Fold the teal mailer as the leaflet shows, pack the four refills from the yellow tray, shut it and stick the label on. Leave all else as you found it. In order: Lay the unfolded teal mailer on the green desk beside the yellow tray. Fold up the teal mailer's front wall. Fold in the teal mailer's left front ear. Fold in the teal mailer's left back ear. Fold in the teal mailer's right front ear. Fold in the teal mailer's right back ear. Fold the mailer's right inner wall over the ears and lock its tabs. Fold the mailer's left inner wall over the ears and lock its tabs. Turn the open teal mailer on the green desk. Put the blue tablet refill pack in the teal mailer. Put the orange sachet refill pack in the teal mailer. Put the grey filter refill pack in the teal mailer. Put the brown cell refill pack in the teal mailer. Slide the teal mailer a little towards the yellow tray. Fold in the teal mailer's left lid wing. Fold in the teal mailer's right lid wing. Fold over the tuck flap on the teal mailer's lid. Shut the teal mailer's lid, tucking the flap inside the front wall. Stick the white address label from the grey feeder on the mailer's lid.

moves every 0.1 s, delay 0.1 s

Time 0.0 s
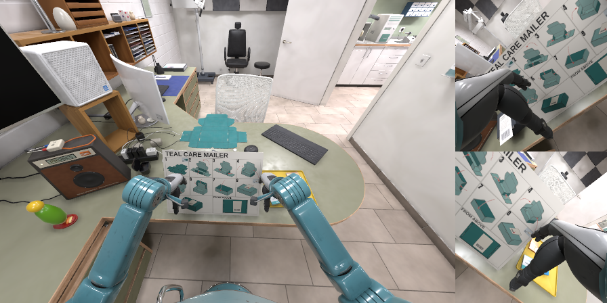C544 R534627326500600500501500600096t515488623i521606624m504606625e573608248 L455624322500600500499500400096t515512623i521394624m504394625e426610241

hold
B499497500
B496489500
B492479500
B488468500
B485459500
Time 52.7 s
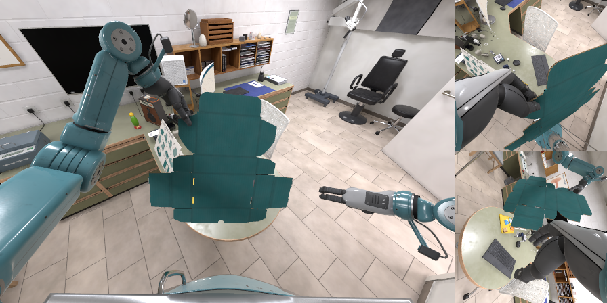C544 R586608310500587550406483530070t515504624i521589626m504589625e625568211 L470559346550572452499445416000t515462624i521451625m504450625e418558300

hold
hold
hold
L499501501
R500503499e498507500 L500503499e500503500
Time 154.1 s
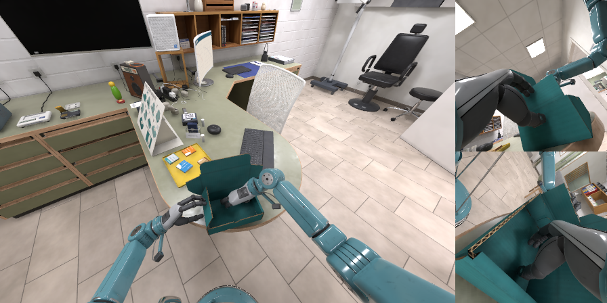C544 R507648328489596526404497472055t514511624i521579625m504584625e571601266 L475632314588534533473593475056t515488624i521418625m504418625e424610232

L505498509513501520500i501495500
L505499509512501520500
L504501509511501519500
L504502508510501518500i500501500
L504503508510500518500
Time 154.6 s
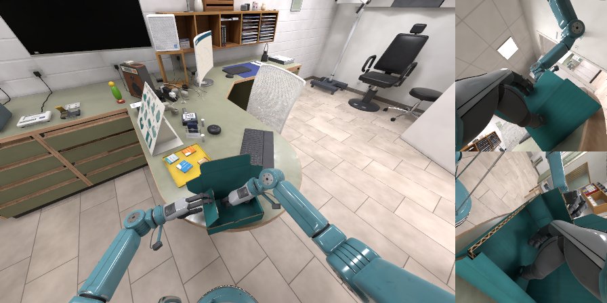C544 R507648328489596526404497472055t514511624i521579625m504584625e571601266 L477632318573555541442581495062t515491624i522412625m504416625e419609233

L505504507510500520500t500499500i500504500m500501500
L505507508511498524500t500497500i500503500
L505509508511496526500t501491500i500506501m500503500
L504510505508493524500t501483498i499512500m500505499
L503510503505491521500t501483498i499513500m500506499
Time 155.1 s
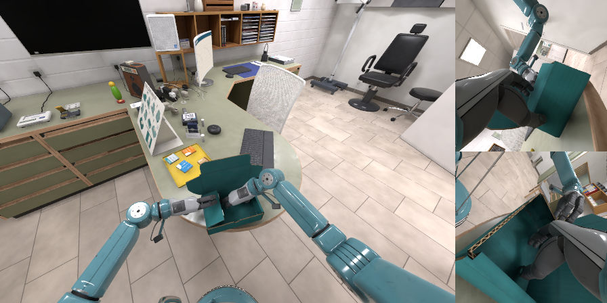C544 R507648328489596526404497472055t514511624i521579625m504584625e571601266 L478635322545570555414551505055t515486624i521414625m504418625e414608232

L504509502503489520500t500491499i500508500m500503500
L504510502501488519500t500496500m500503501
L503509501501489515500t501499500i501502500m500501501
L501509501501491511500t502496500i500503500m500504500
L500511501501493510500t502495500
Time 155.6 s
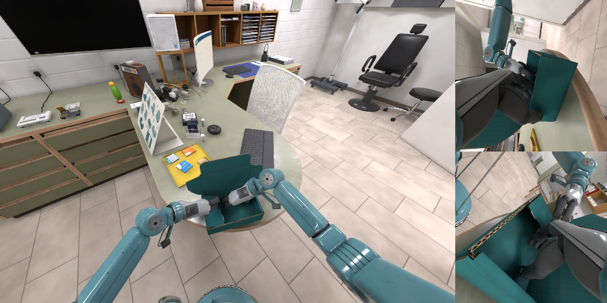C544 R507648328489596526404497472054t514511624i520579625m504584625e571601266 L478639322510576564403521490042t515479624i521422625m504423625e420610227

L499511502501494509500i500503500m500503500
L498511502502495507500t501496500i500504500m500503500
L497510502503497505500t501496500i500505500e505501494
L497510501502498504500i500505499m500503499e499500497
L496509501501498504500t500495499i500506499m500503499e498500499
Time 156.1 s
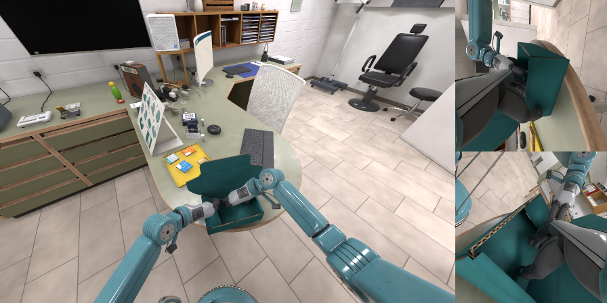C544 R507648328489596526404497472055t514511624i520579625m504584625e571601266 L477642322495573568402510482033t516475624i521425626m504428625e425610223

L496508502500498503500t500494499i500506499m500503500
L496506501500497503500t500494498i500506499m500503500
L497505501499495506500t500494499i500506499m500503500e511501495
L498503501498493507500t500494499i500507500m500503500e513501497
L500501501499495505500t500495499i500507499m500503499e507501501
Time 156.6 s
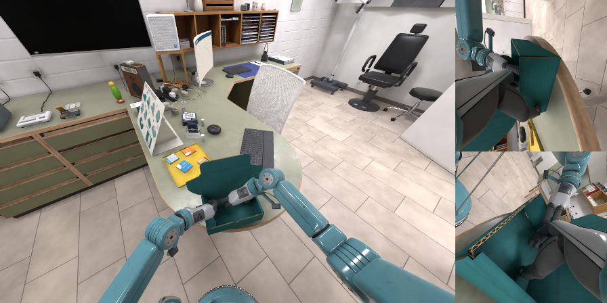C544 R507648328489596526404497472055t514511624i520579625m504584625e571601266 L475644322485572568403503476021t516467622i521430624m504432624e429611222

L501500502t501494499i500508499m500503500
L500499502t501492498i500509498m500504499e495500504
L499499502t501490497i500509498e492499504
Lt500489497i500510498m500504499e494499503
Lt500488496i499511497m500504499
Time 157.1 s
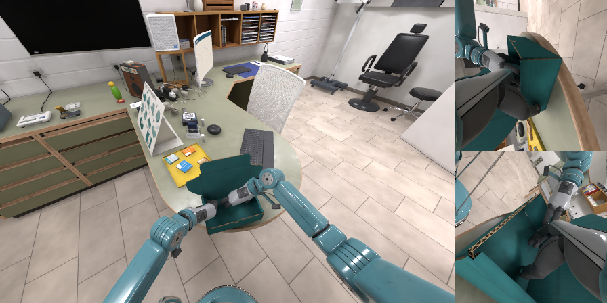C544 R507648328489596526404497472055t514511624i520579625m504584625e571601266 L475644322481572567404500473018t516466623i521432625m504435624e427611223

Lt500487496i499512497m500505499
Lt500486495
hold
Lt501484495i500512497
Lt500486495i500511497
Lm500504499
L499500501500500499500t501482493i499514496m500506498
L499499501503499497500t500486495i499512497m500504499
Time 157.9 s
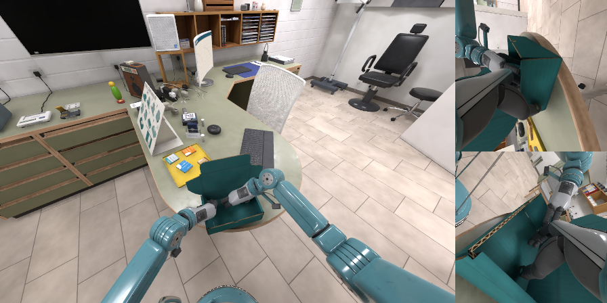C544 R507648328489596526404497472055t514511624i520579625m504584625e571601266 L475644322482571567404501473016t516465623i522433625m504436625e426611223

L499499501505499494500
L499498502507499492500t500486495
L499498502507500492500t500485495m500505498
L499498501507500492500
L499498501507499493500m500506498
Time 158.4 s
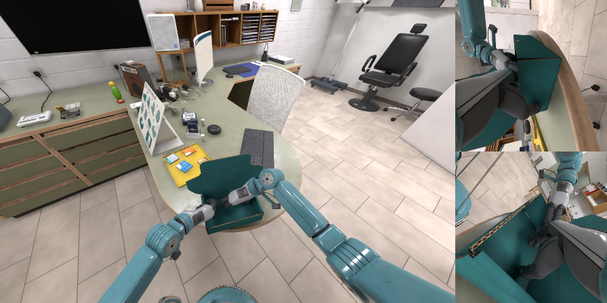C544 R507648328489596526404497472055t514511624i520579625m504584625e571601266 L475643322490565575405516473015t517466623i521435625m504436625e422609219

Lt500484494
L500498501502500498500
Lt500482494i499511497m500507498
Lt500480492i499512496m500507497
Lt500477491i499514496m501508497
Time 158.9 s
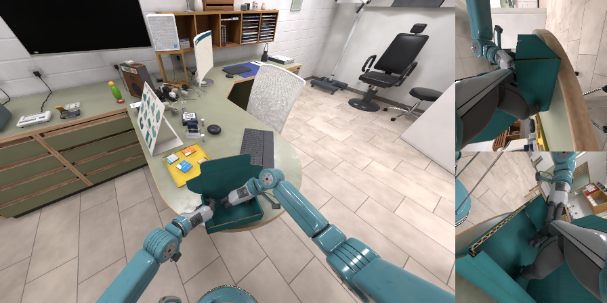C544 R507648328489596526404497472055t514511624i520579625m504584625e571601266 L475643323492563578406521474014t517465623i521436625m505437625e420609219

Lt500476490i499514495m501509496
Li499515495
Lt500475489
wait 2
Lt500482494i500510497m500506498
Lt500495498i500503499m500502499
Lt500501500i500499500m500499500
Lt500501500i499498500m500498500
Lt499501500i500498500m500497500
Lt499501500i500499500m500497500
hold
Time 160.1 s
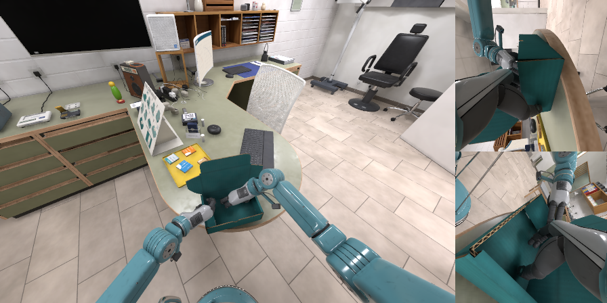C544 R507648328489596526404497472055t514511624i520580625m504584625e571601266 L475642323492562578406521474021t517469624i521432625m505434625e420609219

Lt499500499m500499500
L500504501498500502500t500503500i500498500m500498500
L503508501493501507500t499505500i500497500
L506511501489501511500i500497500
L506511501487501511500t499504500i500498499e514505515
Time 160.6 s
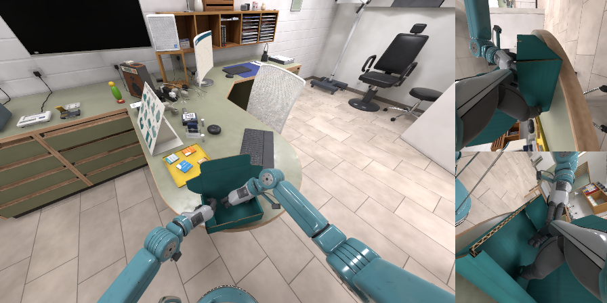C544 R507648328489596526404497472055t514511624i520580625m504584625e571601266 L476644323489566574405514473028t516472624i521428625m505431625e424610221

L504510501488500509500t499498501i500500499m499503500e505503518
L501506501492500505500t499496500i500499500m499505500e500501513
L499503501i500498501m499500500
L498501501t501495498i500502500m500501499
L498501501t502485496i500510499m501505498
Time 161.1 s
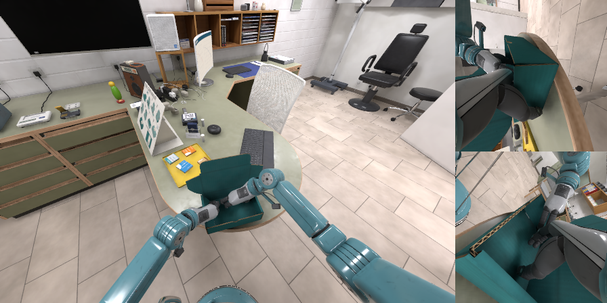C544 R507648328489596526404497472055t514511624i520580625m504584625e571601266 L477647322482574565404500473028t515472624i521425625m504432626e425611226

L498500501t503477492i500517496m501510497
L498500500t503478492m500510496
L498499500t502477492i499515496m500511496
L498499500i499514496
hold
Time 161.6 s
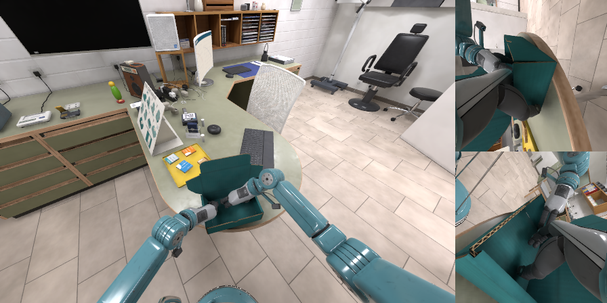C544 R507648328489596526404497472055t514511624i520580625m504584625e571601266 L475647322482574564404500473016t516465623i521433624m504436624e424610225

Lt502480492i500512497m500510497
Lt502480492m500510497
hold
Lt502480492m501509497
Lt502479491i500506498
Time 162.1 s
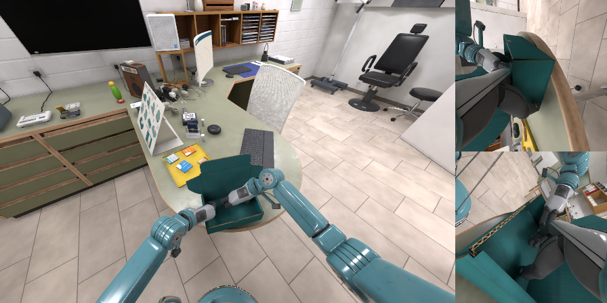C544 R507648328489596526404497472055t514511624i520579625m504584625e571601266 L475647322481574564404499473005t516461622i521442623m504442624e424610225

Lm501508497
Lm500509497
L503499501501500499500t502478491
L502503501505500499500
L502507501509500499500i499506498
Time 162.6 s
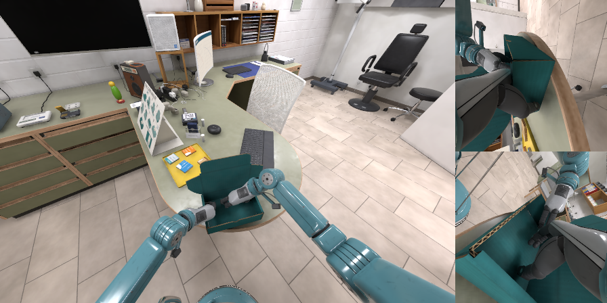C544 R507648328489596526404497472055t514511624i520579625m504584625e571601266 L475647322482572566404501473004t515461623i521442623m504442625e424610224

L502510501511500499500
L501512501510500500500
R502513499 L501514501507500501500i500508497m501507496
R502514499 L500516501t503477490
hold
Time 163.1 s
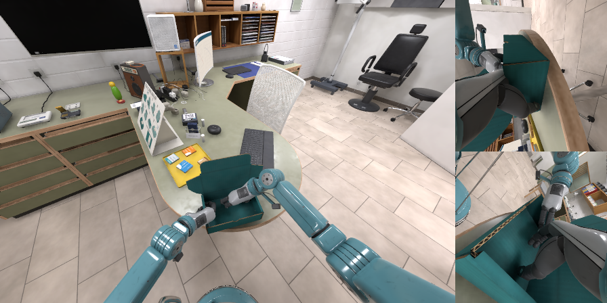C544 R507648328489596527404497472055t513511624i520579625m504584625e571601266 L475648322482566573404506471004t515462623i521444623m505443625e425610221

Lm500507497
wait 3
Lt502484494i499505498m500505498
Lt501495498i500501499m500501499
Lt500501500i500499500m500499500
Lt500501500i500498500m500498500
Lt500501500i500497501m500497501
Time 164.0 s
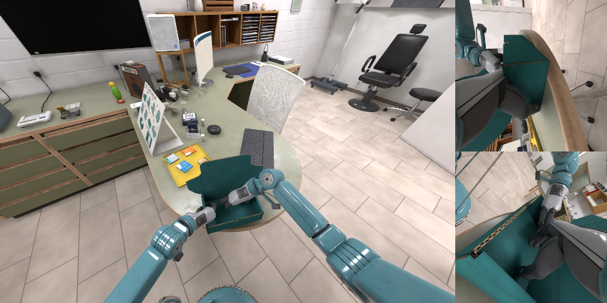C544 R507648328489596527404497472055t513511624i520580625m504584625e571601266 L475648323483566573404506472009t514466624i521443622m505442625e424610222

Li500497500m500497500
Lt501506500i500492501m500492500
Lt501510500i500490502m500491500
Lt501511500
Lt501506500
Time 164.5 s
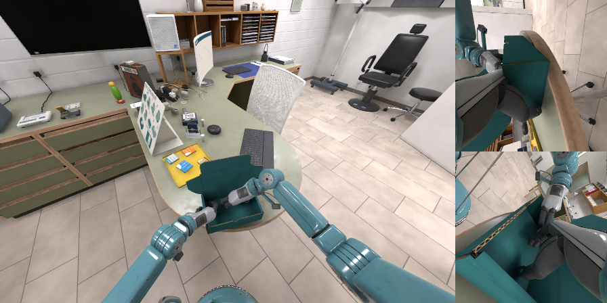C544 R507648328489596527404497472055t513511624i520580625m504584625e571601266 L475648323484566573404507473028t515475624i521432625m505432625e423610222

R502510499 L498512500506500504500m499498500
R502493499 L497502501508502507500i500499500
R502474499t502505500i501498500m500494500 L497492500509503510500t500500501
R500458501t502514499i500490499m500491499 L499481495507502507500
R505458498t502524497i500483498m501488499 L502473489502501501500
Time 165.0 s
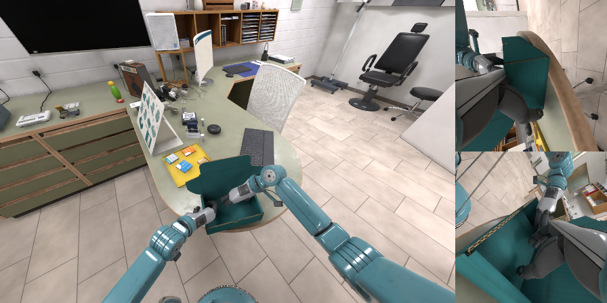C544 R507638327489596525404496472048t515515624i521578625m504579625e573600266 L475643321481561577403500476032t515477624i521431625m504430625e423609219

R520472495499501499500t500501500i500499500m500499500 L502471484498501494500
R520489496t499499501i501499501m500497501 L502482489498501494500i500499501
Rt499497502i500499501m500497501 L501495496499501497500
R501501500i500496500
Rt500502500m500499500
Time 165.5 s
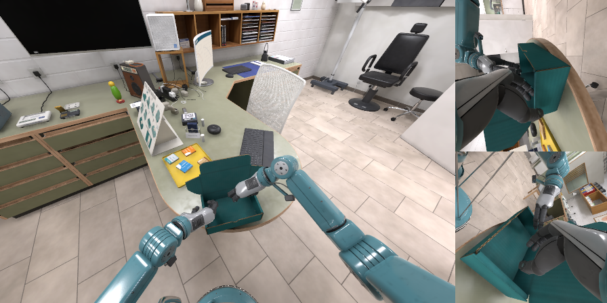C544 R513631325490596525404497473032t515523625i521570625m504571625e579599266 L476636317486564575403506477032t515477625i521429626m504430625e420608217

Rt501513497i500491498m500495499
R503498499t500501500i500499500m500498500 L500496499498500499500
R510494498500501499500 L500487496495499495500
R520493496500501498500 L499480493491499492500t500503500i500497500m500496500
R530497494499501498500t500497500 L493479491487499493500t500509500i500491500m500490500
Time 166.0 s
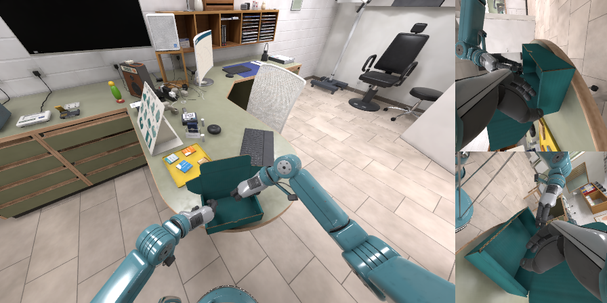C544 R518629325491596525404498473027t515526624i521568625m504569625e582598265 L476631315490570571403510476033t515477625i521429626m504429625e418608218

R532507495498501498500 L488479491484499494500t500514500i500486500m500485500
R524520499t500499500 L485480491483499495500t500518500i500483500m500483500
R514528503 L484481492483500495500t500519500i500482500m500482500
R506528505 L483483494483500495500t500517500i500486500m500484500e488497521
R501522505500500499500t500504500i500496500m500496500 L480486495484499496500i500490499e488496518
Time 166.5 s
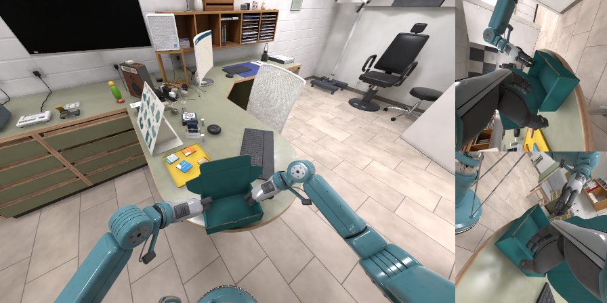C544 R528638325493597523403499474029t515524624i521569625m504569625e587598261 L469621310497588547405512472082t515502625i521405626m504405625e411606227

R499511503t500505500m500495500 L476491497488499498500i500495499e485493513
R499503501t500505500i500496500m500495500 L472495500492500499500e481491507
Rt500505500i500496500m500495500 L469499503494500500500e480490503
Rt500504500i500496500m500495500 L467501505495500500500
Rt500504500i500496500m500495500 L466502505495499500500
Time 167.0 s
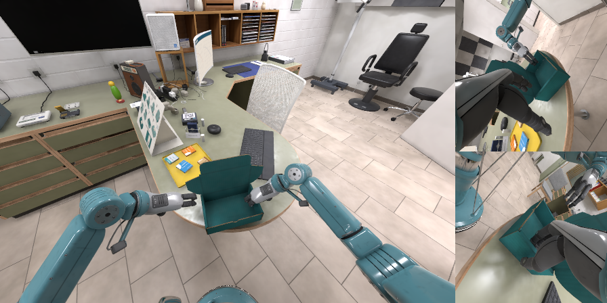C544 R528641325494597523403500474016t515531624i521563625m504562625e586599262 L454619309499594533405509469092t515507625i521400625m504400625e401602230

R499500499500501500500t500504500i500495500m500495500 L466503505495499501500
R497500497500504500500t500504500i500495500m500495500 L466503505495500501500
R496500495500508500500t500504500i500495500m500495500 L465502505495500500500e486490501
R494500493500511500500t500500499i500495500m500499500 L465502505495500500500
R491501492500512500500t500500499i500495500 L466503505495500501500
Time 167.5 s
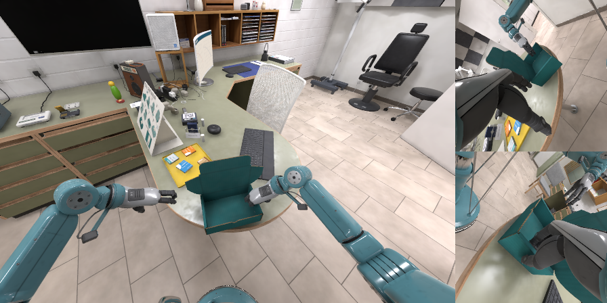C544 R527641323496597524401500484008t515534625i521556626m504557626e586600258 L435620311499597524405507468092t515507625i521400625m504400625e392596231

R489501491500514500500 L466503505496499501500
R487501490500516500500t501512497i500496498m500496498 L465503505495499501500
R485500489500517500500t503523493i499491495m500492497 L465503505495500501500
R483500489500518500500t504531488i499486492m500489495 L466502505495500500500
R482500489501519500500t504528489i499485493m501489495e480513477 L466503505495499500500
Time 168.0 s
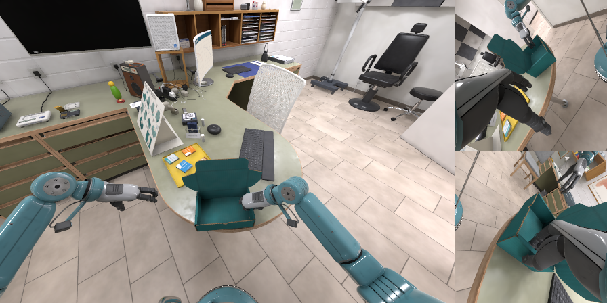C544 R520641318503597523401500513004t515536624i521555625m504556626e582605249 L417622313498599515405503468092t515507625i521400625m504400625e386590233

R481500488500520500500t504526489i499483493 L466503505495499501500
R479500489500520500500 L466503505495500501500
R478500490500519500500t503526489e478507485 L471502504496500501500
R478500491500519500500e482504490 L484501502
R478500492500518500500e482503493
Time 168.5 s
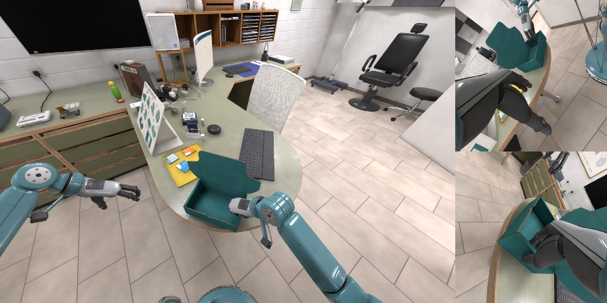C544 R509641313511597521412500547004t515536624i522554625m505556626e570610240 L402623315497600508406500467092t515507625i521400625m504400625e382585237

R478500493500517500500e481503496 L500500500500500500500
R478500494500516500500e482502498
R480500495501514500500e484501501
R483500496501512500500e487500503
R486500497500510500500e488500504
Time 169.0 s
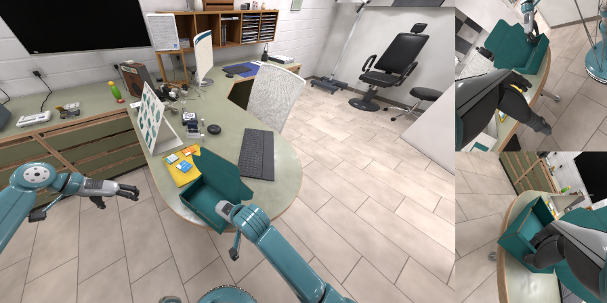C544 R499641309517597518428500570004t515536624i522554625m505556626e561611239 L402623315497600508406500467092t515507625i521400625m504400625e382585237

R489500498500508500500e490500503
Re495500501
hold
hold
hold
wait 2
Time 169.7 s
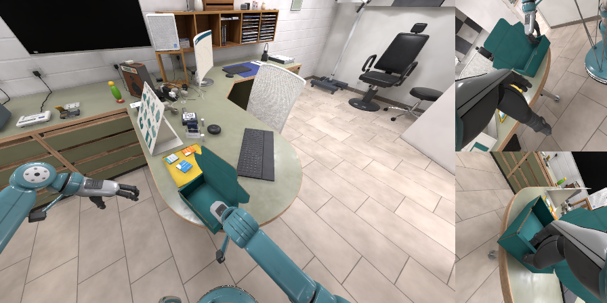C544 R496641309518597516433500574004t515536624i522554625m505556626e559611240 L402623315497600508406500467092t515507625i521400625m504400625e382585237

R500499499 L500499499
hold
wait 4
B500501498
R500499501500499500500 B500502497
B499503496
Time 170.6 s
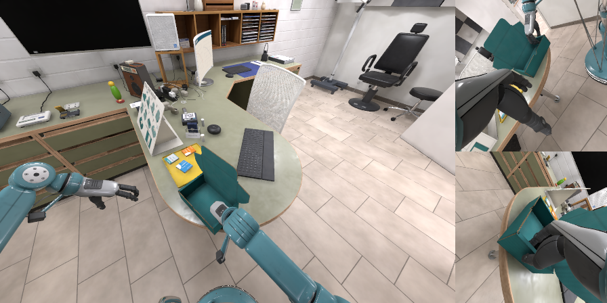C544 R496641309518597516433500574004t515536624i522554625m505556626e559611240 L402622315497600508406500467092t515507625i521400625m504400625e382585237

R500500501500499500500 B499503495
B499504494
R500500500500499500500 B500505494
R500500500500498500500 B500505493
R500500501500498500500 B499506492
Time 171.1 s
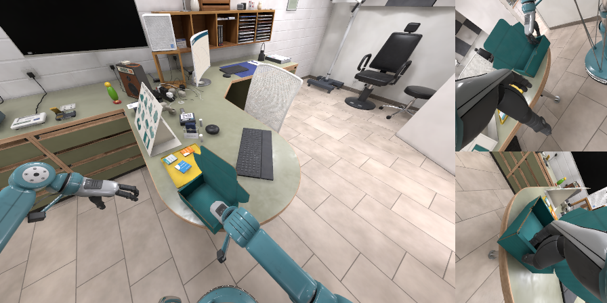C544 R496641309517597517432500573004t516536624i522554625m505556626e559611240 L402622315497600508406500467092t515507625i521400625m504400625e382585237

R501500501500498500500 B499506490
R501500501500498500500 B499507489
R500500501500498500500t503526489i498483492m500489494 B499508489
R500500501500498500500 B498508488
R500500501500497500500 B498509487
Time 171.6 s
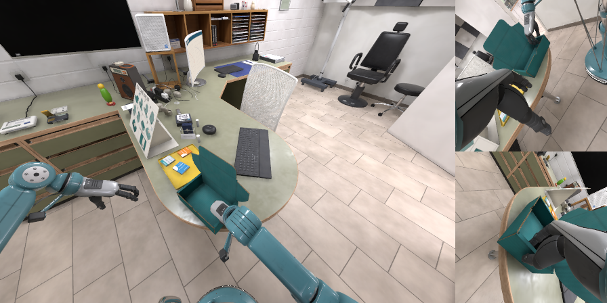C544 R496641309517597517429500570003t516536624i525554625m505556625e560611241 L402622315497600508406500467092t515507625i521400625m504400625e381585237

R501500501500497500500 B499510486
R500500501500497500500 B499510486
R500500502500497500500 B499510485
R501500501500497500500 B498511484
R501500501499497500500 B498512483
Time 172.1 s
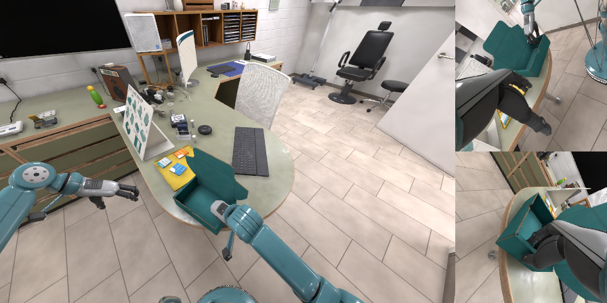C544 R496641310516597518425500566003t516535624i527552625m505556625e562610242 L402622315497600508406500467092t515507625i521400625m504400625e381585238

R500500501500496500500 B498512482
R500500502500496500500t504527488i493484491 B498512482
R501500502500496500500 B498513481
R501499502500496500500 B498514480
R500500502500496500500t506526489i502484493 B498514480
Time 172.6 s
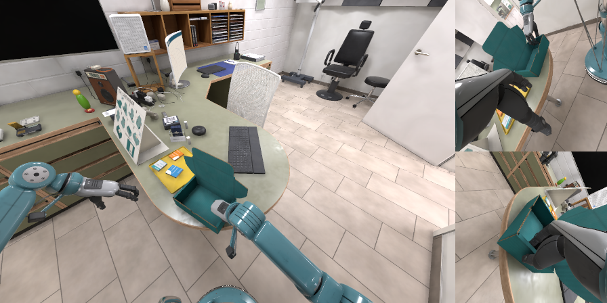C544 R496641311515597519421500561003t514536624i516554625m504555625e564610245 L402622315497600508406500467092t515507625i521400625m504400625e381585238

R500500502500496500500 B498514480
R501500502500496500500 B498514479
R501500501500496500500t501525489i497480491m500492496 B498515478
R500500502500495500500 B498516477
R500500502500495500500 B498516477
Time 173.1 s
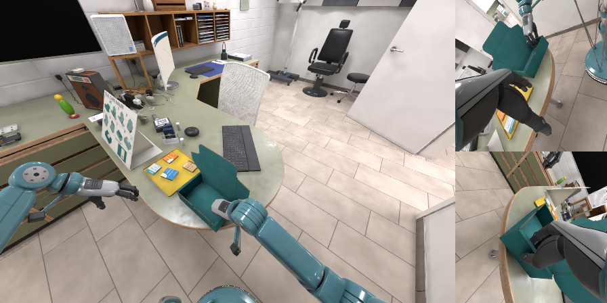C544 R497641312513597520416500555003t518536624i523555625m504554625e566609247 L402622315497600508406500467092t515507625i521400625m504400625e381585238

R500500502500495500500 B498516477
R501500502500495500500 B498516477
R501500502500495500500 B498516476
R500500502500496500500 B497516476
R500500502500496500500 B497517476
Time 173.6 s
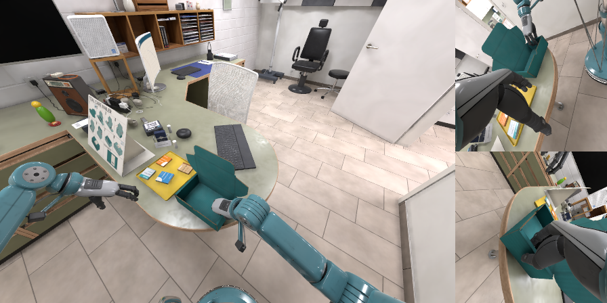C544 R497641313511597522412500547003t517536624i522555625m504554625e568608249 L402622315497600508406500467092t515507625i521400625m504400625e381585238

R500500502500495500500 B498517475
R500500503500495500500 B498517475
R500500503500495500500 B498517475
R500500502500495500500 B497517475
R500500502500495500500 B497518475
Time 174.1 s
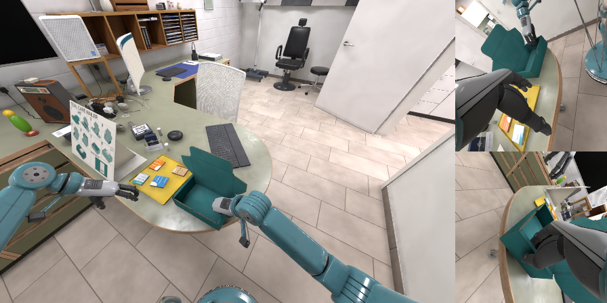C544 R497641314510597523408500539003t517536624i522555625m504554625e570607252 L402622315497600508406500467092t515507625i521400625m504400625e381585238

R500500502500495500500 B498518475
R500500502499495500500 B498517475
R500500502499495500500t501525490 B498517475
R500500502500495500500 B497517475
R500500502500495500500 B497517475
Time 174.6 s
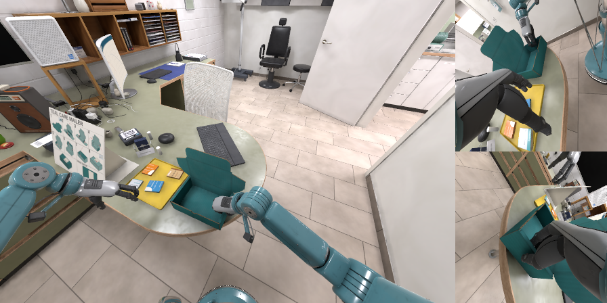C544 R496641315507597523405500530003t517536624i522555625m504554625e571605255 L402622315497600508406500467092t515507625i521400625m504400625e381585238

R500500502500495500500 B498517475
R500500503500495500500 B498517475
R499500503500495500500t501526489 B498517476
R499500502500495500500 B498517476
R500500502500495500500 B498516476
